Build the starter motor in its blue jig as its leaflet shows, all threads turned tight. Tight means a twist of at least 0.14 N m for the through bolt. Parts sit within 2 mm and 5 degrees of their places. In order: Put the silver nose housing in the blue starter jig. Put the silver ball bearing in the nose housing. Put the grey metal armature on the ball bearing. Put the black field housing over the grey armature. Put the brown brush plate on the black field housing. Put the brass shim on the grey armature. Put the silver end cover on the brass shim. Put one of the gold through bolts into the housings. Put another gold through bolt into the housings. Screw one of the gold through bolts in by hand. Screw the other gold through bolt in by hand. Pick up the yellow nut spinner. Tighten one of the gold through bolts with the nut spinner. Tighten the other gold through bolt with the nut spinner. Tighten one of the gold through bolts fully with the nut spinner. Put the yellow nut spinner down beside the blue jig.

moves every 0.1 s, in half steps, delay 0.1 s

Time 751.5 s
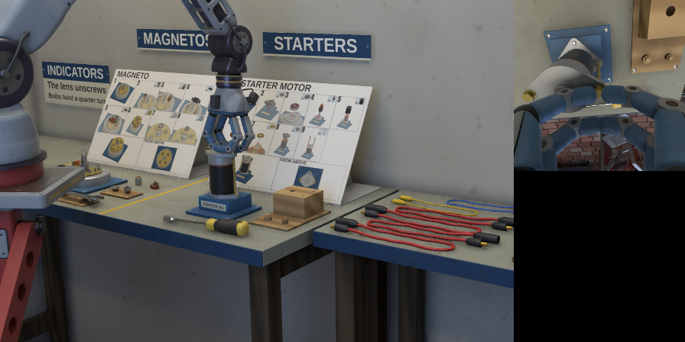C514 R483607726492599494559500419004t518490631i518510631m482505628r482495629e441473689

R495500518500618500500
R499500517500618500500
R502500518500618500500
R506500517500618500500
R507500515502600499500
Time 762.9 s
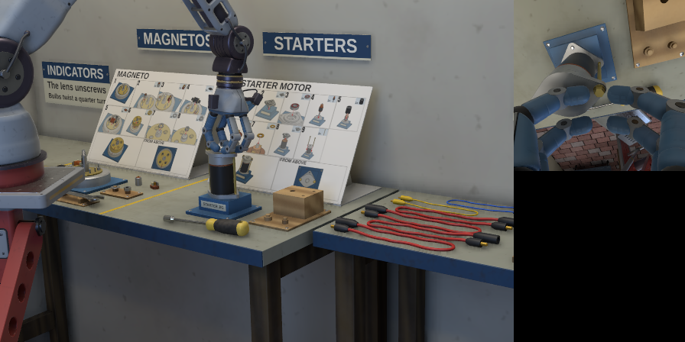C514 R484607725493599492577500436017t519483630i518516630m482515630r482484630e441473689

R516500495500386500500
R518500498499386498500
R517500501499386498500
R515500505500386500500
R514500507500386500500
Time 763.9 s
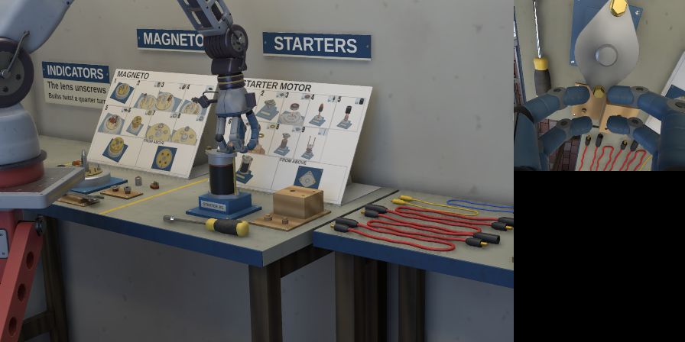C514 R491607728510599498524500597017t519483630i518516630m482515630r482484630e439472689

R498500516500388500500
R495498515500390500500
R493500514500392500500
R490500514500392500500
R488500510500390500500
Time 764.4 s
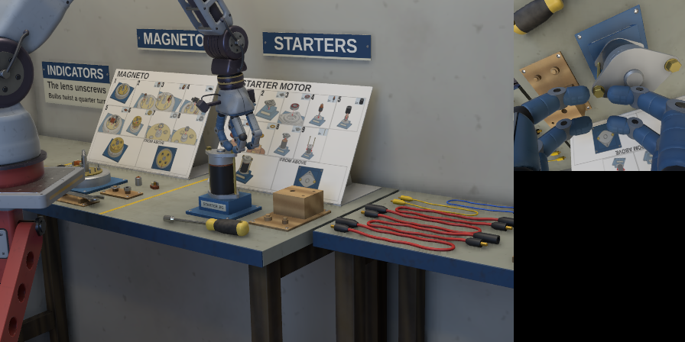C514 R490607732508599507433500574017t519483630i518516630m482515630r482484630e440472688

R488500508500402500500
R493500504500442500500
R498500501500478500500
hold
hold
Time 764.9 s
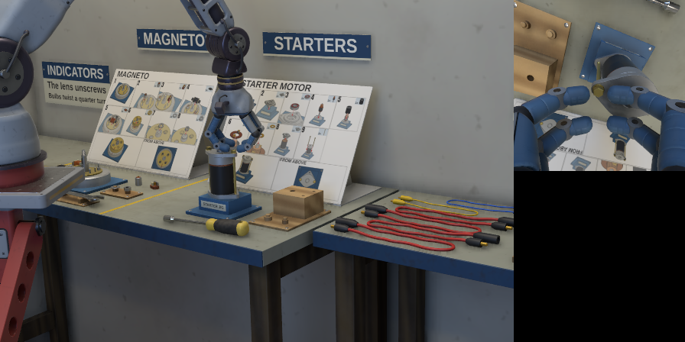C514 R488607733503599510404500528017t519483630i518516630m482515630r482484630e440472688

R500502500500504500500
Rt499502500i500499500m500499500r500501500
R500502500500504500500t499505500i500495500m500495500r500505500
hold
Rt500504500i500495500m500495500r500505500
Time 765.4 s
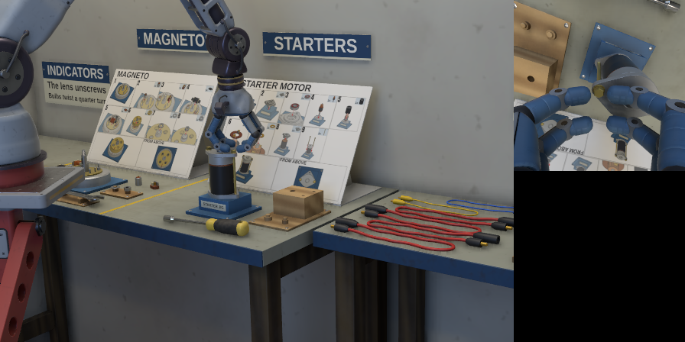C514 R488607733503599510405500530014t518485630i518515630m482514630r482485630e440472688

Rt500503500i500495500m500495500r500505500
Rt500503500i500495500m500495500r500505500
Rt500498500i500501500m500495500r500505500
Rt501500500i500499499m500499500r500501500
R501502502502502499500t500503498i500494496m500496497r500504497
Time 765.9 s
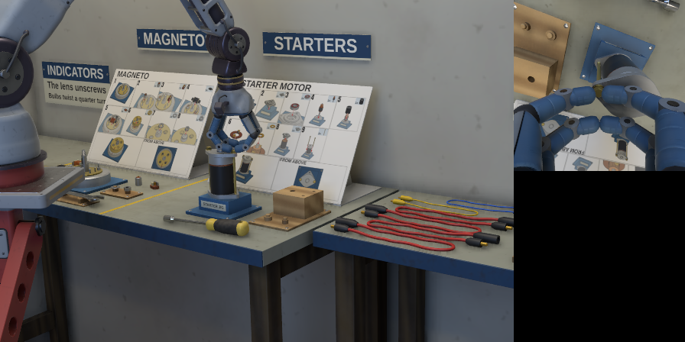C514 R488607733503599510405500530007t518488631i518511631m482507631r482493631e440472688

R503500501502516499500t500504498i500493497
R505500497500534500500t500504498m500496497r500504497
R508500495500564500500
R512502492500590500500i500493497m500496498r500504498
R511502488501604502500t500504498r500505497
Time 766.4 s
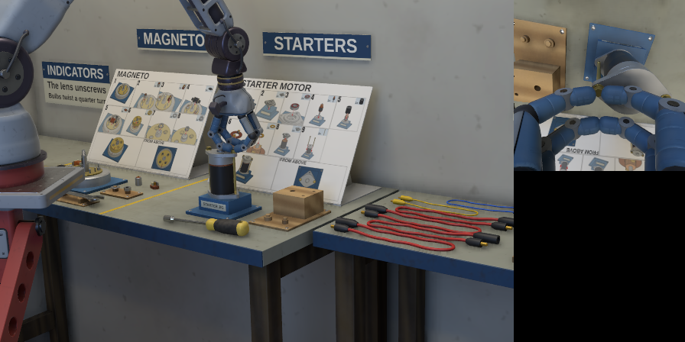C514 R490607733507599509419500559005t518489630i518510631m482506629r482494629e440472688

R510502486501608502500i500492496m500494497r500506497
R506502484500610500500t500505497i500491495
R504502483500610500500i500490494m500493496r500507496
R499502484500612500500
R496502483500616500500t500507496i500488493m500491495r500508495
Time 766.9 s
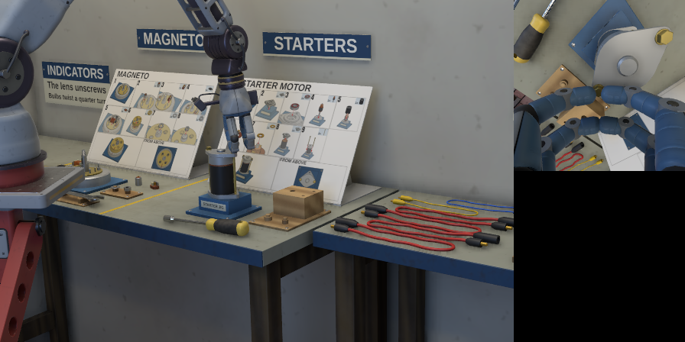C514 R492607729510599501492500600005t518489630i518510631m482506629r482494629e439472689

R492502484500618500500r500509495
R489502486500618500500t500508496i500487492m500490494r500510494
R485502488500618500500
R485500491500620500500t500509495i500485491m500489493r500512493
R482500495500620500500m500488492r500512492
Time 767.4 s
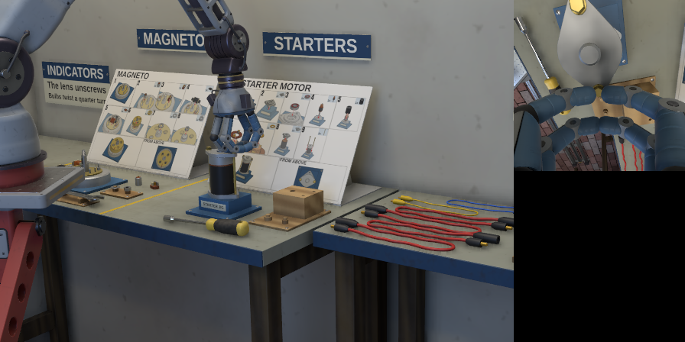C514 R489607725505599491587500549005t518490630i518510631m482506629r482494629e440473689

R483502499500618500500t500509494i500484490m500487492r500513492
R481502503501618502500t500510494i500483489m500486491r500514491
R483502506501618502500
R485500510500618500500t500511493i500481488m500485490r500515490
R487500513500618500500
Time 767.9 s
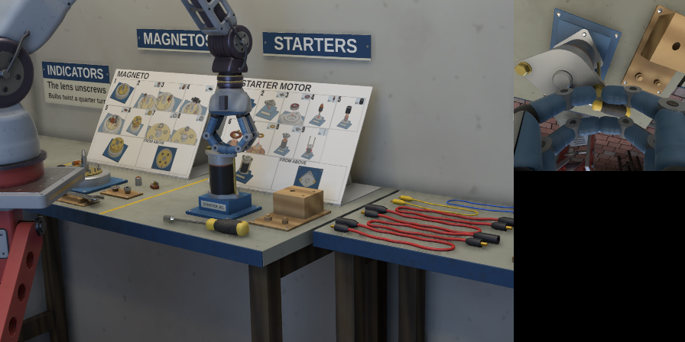C514 R484607725495599491586500450005t518490630i518510631m482506629r482494629e441473689

R489500516500618500500t500512492i500480486m500484489r500516489
R493502519501618502500i500479485m500483488r500517488
R496502519501618502500
R500500519500620500500t500513491i500478484m500482487r500518487
R503500519500620500500t500514490i500477483m500481486r500519486
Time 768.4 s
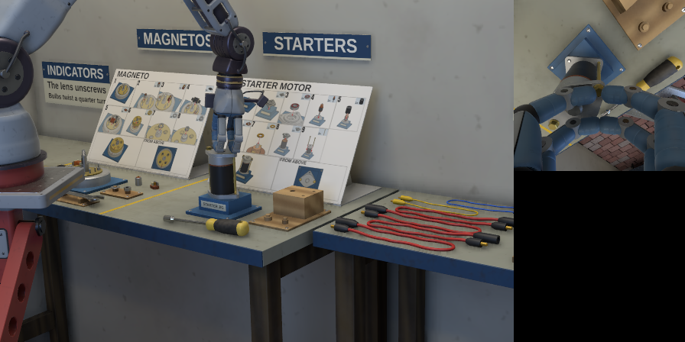C514 R482607729489599500500500400004t518490631i518510631m482506629r482494629e441473688

R507500519500618500500
R509500513500598500500t500515490i500476482m500480485r500520485
R507500510500566500500t500515489i500475481m500479484r500521484
R505500504502534499500t500508495i500486492m500488493r500512493
Rt500499500i500499500m500500501r500500501
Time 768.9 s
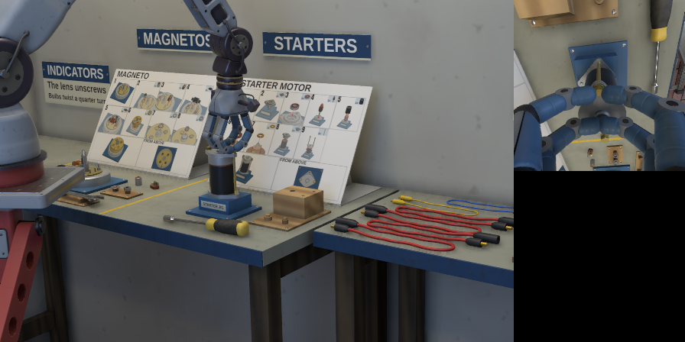C514 R483607732493599507427500432004t519490631i518510631m482505629r482495629e441472688

Ri500501500m500501501r500499501
R501500502500500500500t500499500m500501500r500499500
Rt500498500i500502500m500501499r500499499
Rt500498500m500501499r500499499
Rt500495500i500505500m500505500r500495500
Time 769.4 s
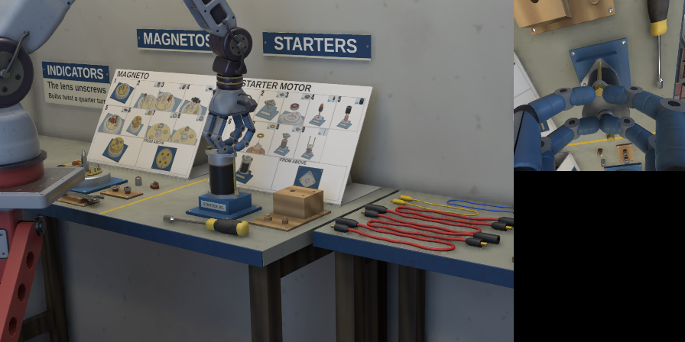C514 R484607732493599508425500434007t519488631i518512631m482507630r482492630e441472688

Ri500505500m500508501r500493501
Rr500493501
Ri500501500
Rm500502500
hold
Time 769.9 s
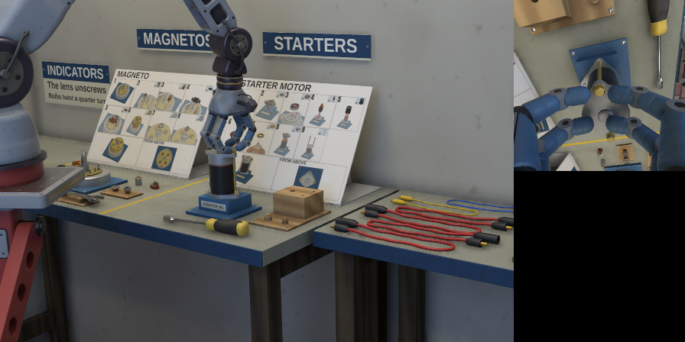C514 R484607733493599508425500434017t519484631i518516631m482515631r482485630e441472688

Rm500501500
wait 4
R500492500
R500484500
R500478500
R500480500
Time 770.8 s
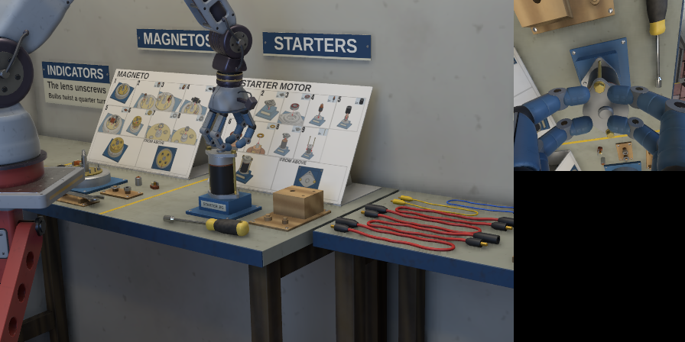C514 R484604733494599508425501434016t519484631i518516631m482516631r482485631e440471687

R499486498
hold
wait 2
Rt500498502i500502502m500502502r500497502
Rt500486511i500514511m500514511r500485511
Rt500468517i500535517m500535518r500464518
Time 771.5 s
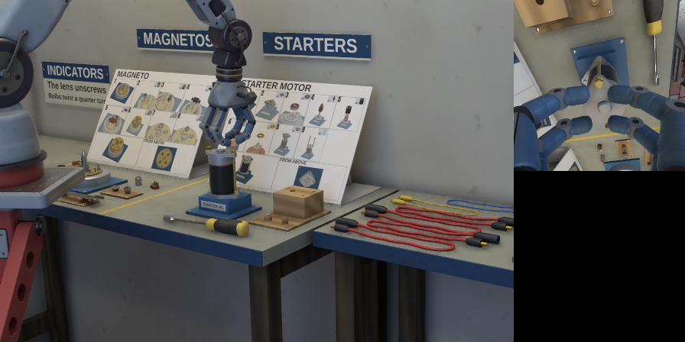C514 R484602732493599508425500434024t519480634i518519635m482519634r482480634e439470686

Rt500455514i500548513m500547514r500453514
Rt500462506i500543505m500543505r500458505
Rt500473499i500527498m500527498r500474498
hold
Ri500504499
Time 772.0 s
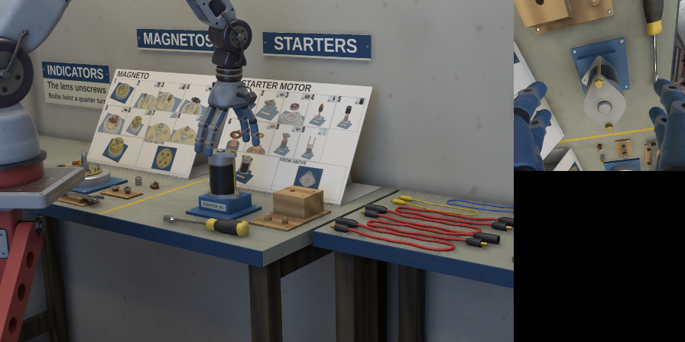C514 R484602732493599508425500434126t519428647i518573647m482573647r482428647e439470686

hold
R501498494t500508500i500496500m500497500r500504500
R503492486500496500500t500512500i500492500m500493500r500507500
R507494462499492498500t500511500i500490500m500490500r500510500
R510504434499488498500t500508500i500490500m500490500r500510500
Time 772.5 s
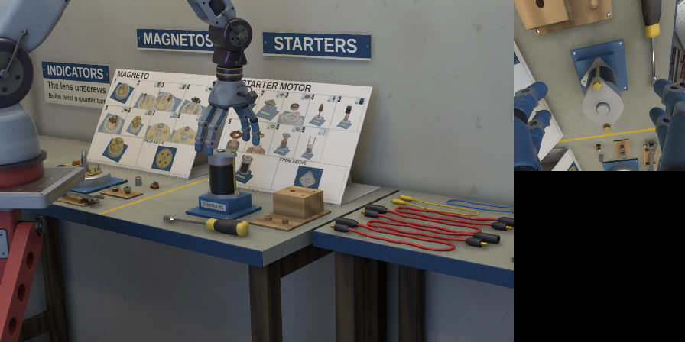C514 R484601729494600508427501431113t519437647i518566647m482567647r482434647e439469684

R511518407498484497500t500506500i500490500m500490500r500511500
R507532393496482498500t500505500i500489500m500490500r500511500
R502548392496482498500t500504500i500489500m500489500r500511500
R498566397496482498500t500505500i500489500m500489500r500511500
R493576412496484498500t500506500i500489500m500489500r500511500
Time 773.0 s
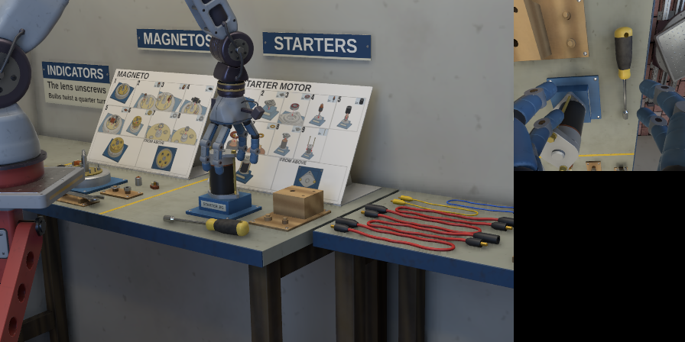C514 R486611703495600505438501421089t519446647i518550647m482551647r482450647e445468675

R491582434497490499500t500507500i500489500m500489500r500512500
R491572460499494498500t500508500i500489500m500489500r500512500
R494552480t500508500i500489500m500489500r500512500
R496530493t500508500i500495500m500490500r500505500
R499514498t500508500i500495500m500495500r500505500
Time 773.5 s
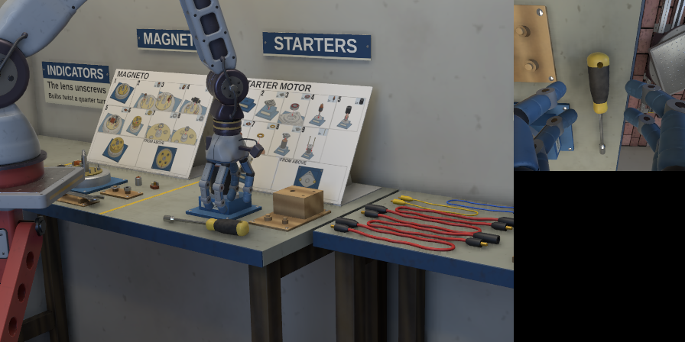C514 R484627693495600504443500418062t519457647i518535647m482535647r482467647e454477675

Rt500509500i500496500m500496500
R501500502t500500499i500498499m500498499r500502499
Rt500508498i500486497m500486497r500514497
Rt500503500i500499500m500499500r500501500
Rt500505500
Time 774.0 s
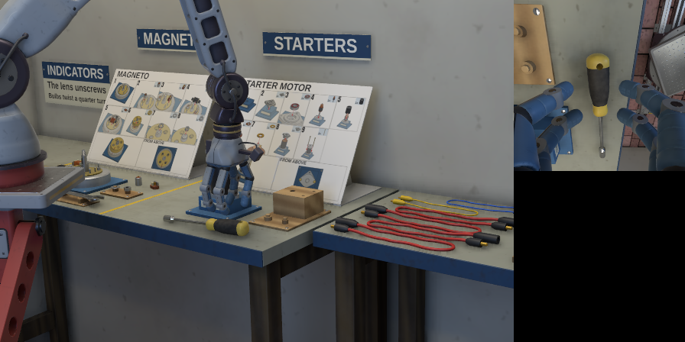C514 R484627693496600503443500418043t519467646i518526645m482525646r482475645e454477675

R502506499i500505501r500494501
R502516499498498501500
R503532498
R502546499
R502548499
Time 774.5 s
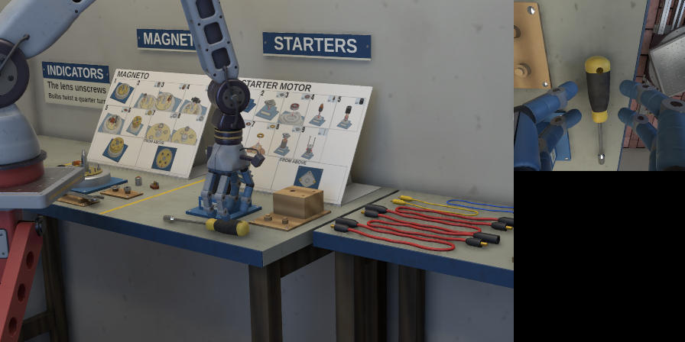C514 R484633693495600503443499418046t519468646i518531647m482530647r482470646e458482677

R500536500
R500520500
R500508500
hold
hold
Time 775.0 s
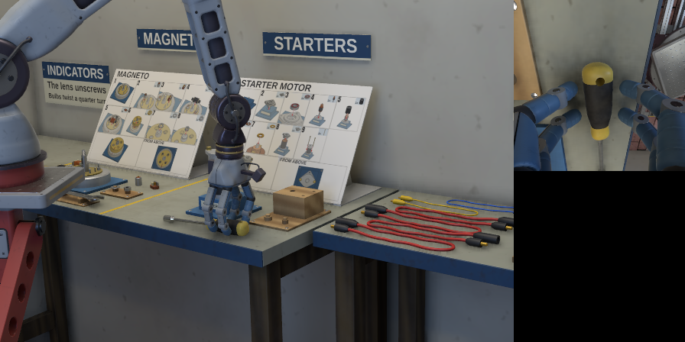C514 R484638693495600503443499418046t519468646i518531647m482530647r482469646e460486678

Rt500503500i500497500m500496500r500503500
Rt500507500i500493500m500493500r500507500
Rt500510500i500490500m500490500r500510500
Rt500511500i500489500m500489500r500511500
Rt500505500i500495500m500494500r500505500
Rt500498500i500501500m500500499r500501500
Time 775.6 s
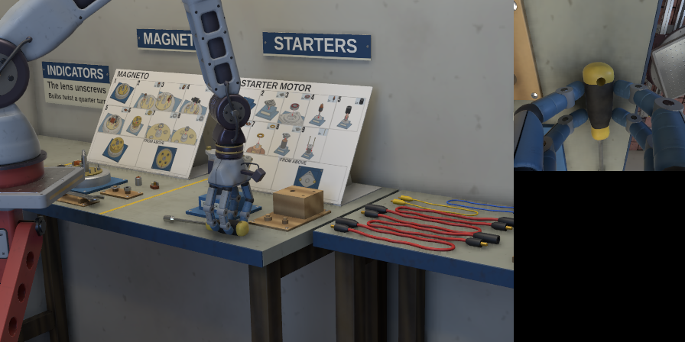C514 R484638693495600503443499418030t519477647i518523647m482522648r482479647e460486678

Rt500513495i500481493m500481492r500517493
Rt500526488i500465482m500465482r500533483
Rt500535482i500455472m500455472r500544472
Ri500456473m500456473
Rm500457474r500543474
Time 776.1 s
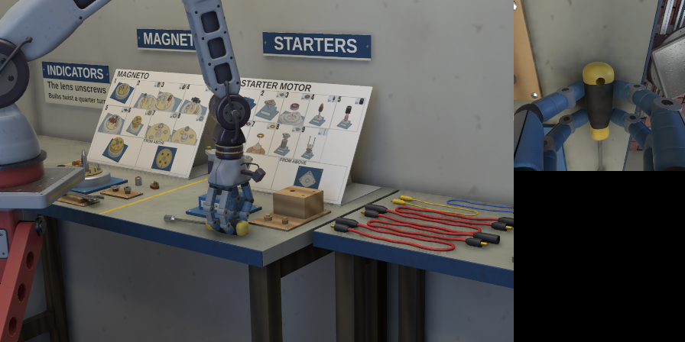C514 R484638693495600503443499418026t519479646i518521646m482519645r482481646e460486678

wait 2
R501486502
R501468502500496500500
R497440502503486505500
R492422503505474511500
R487420509510456520500
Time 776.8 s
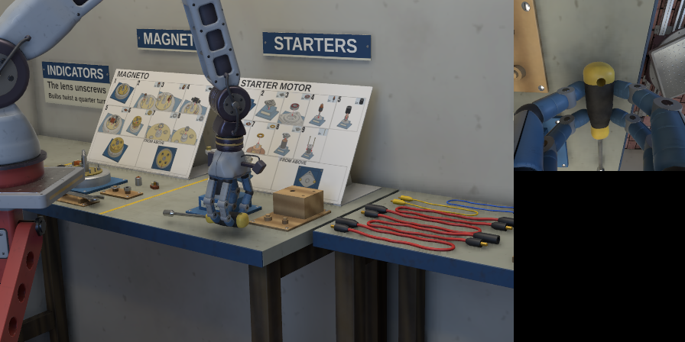C514 R484630694493600504449499414026t519479646i518521646m482519645r482481646e456478675

R483432514516442525500
R481444522525436527500
R480448527533436526500
R483450532541436523500
R485450536548436519500
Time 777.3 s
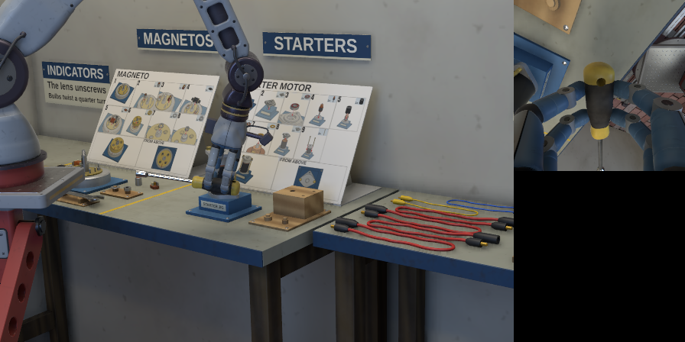C514 R479615698472595511491509401026t519479646i518521646m482519645r482481646e453474671

R488448541555438515500
R492446543560440511500
R497442543562444508500
R501442542566448503500
R504438543567454497500
